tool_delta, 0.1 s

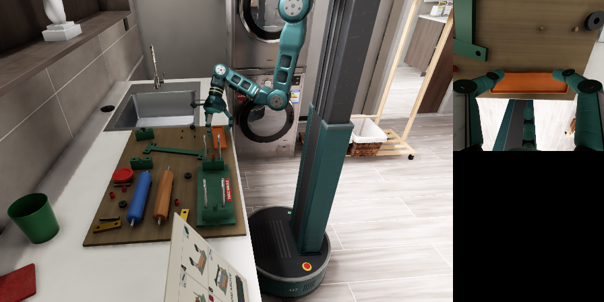R -59 605 1084, -1 100 0, 41 1 91, 94, tips 0 -55 152, 48 27 153, -48 28 153. Base. Camera 672, -1 56 83, 100 2 0

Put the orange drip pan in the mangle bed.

R501500511500500500501t500500500i500501500m500500500 B500500500
